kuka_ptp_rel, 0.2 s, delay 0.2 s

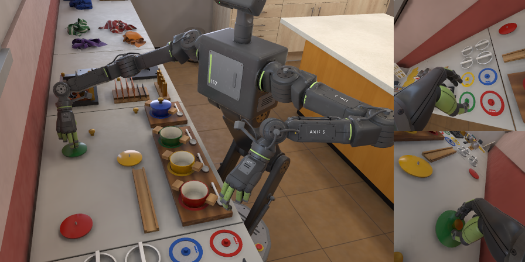R joints 49 51 -47 44 105 -74 -89, 510 -443 46, 0 0 -100, 41 91 0, 34, tips 15 23 124, 24 71 125, 7 72 125, -10 40 66, -22 39 60. L joints 70 91 -72 135 60 -63 51, 386 335 230, 0 1 -100, -100 0 0, 52, tips 15 -13 124, 24 -81 126, 6 -80 125, -10 -40 66, -22 -39 60. Torso joints 459. Base. Camera 969 759 936, -58 -59 -56, -73 68 4

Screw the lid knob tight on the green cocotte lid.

R: PTP_REL {A1 0.58, A2 -0.40, A3 0.00, A4 -1.26, A5 -0.16, A6 -0.47, A7 -0.64}
R: GRIP(25.1)
R: SET_thumb({thumb_x 0.2, thumb_y -3.5, thumb_z -0.8})
R: SET_index({index_x -0.9, index_y 5.7, index_z -0.3})
R: SET_middle({middle_x -0.4, middle_y 5.4, middle_z -0.7})
